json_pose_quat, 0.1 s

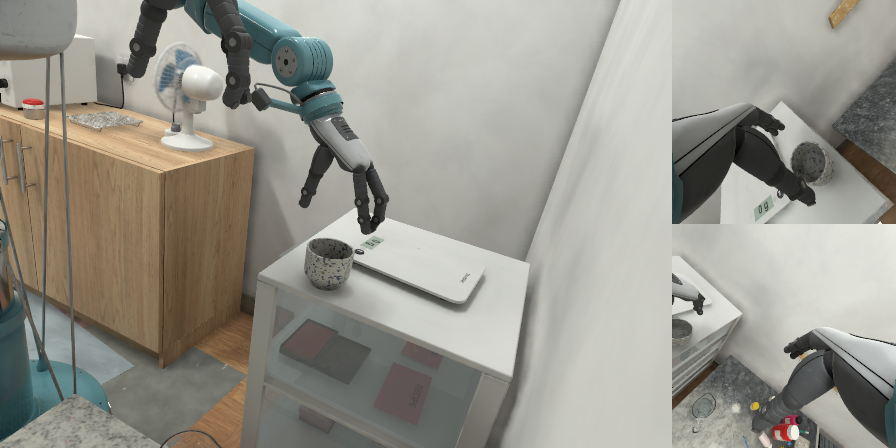R 563 -67 1105, 0 0 -100, 100 0 0, 96, tips 15 -12 123, 21 106 124, 4 106 125. L 630 181 920, 0 0 -100, -99 12 0, 96, tips 15 10 124, 21 -103 125, 4 -103 125. Camera 863 -399 1167, -34 86 -39, 89 42 16
{"right": {"position": [0.563, -0.067, 1.105], "rotation": [0.000, -0.707, -0.707, 0.001], "gripper": 0.096, "thumb": [0.015, -0.012, 0.123], "index": [0.021, 0.106, 0.124], "middle": [0.004, 0.106, 0.125]}, "left": {"position": [0.630, 0.181, 0.920], "rotation": [0.000, 0.662, -0.749, 0.001], "gripper": 0.096, "thumb": [0.015, 0.010, 0.124], "index": [0.021, -0.103, 0.125], "middle": [0.004, -0.103, 0.125]}}

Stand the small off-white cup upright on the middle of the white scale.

{"right": {"position": [0.563, -0.067, 1.097], "rotation": [0.000, -0.707, -0.707, 0.000]}, "left": {"index": [0.021, -0.104, 0.125], "middle": [0.004, -0.104, 0.125]}}
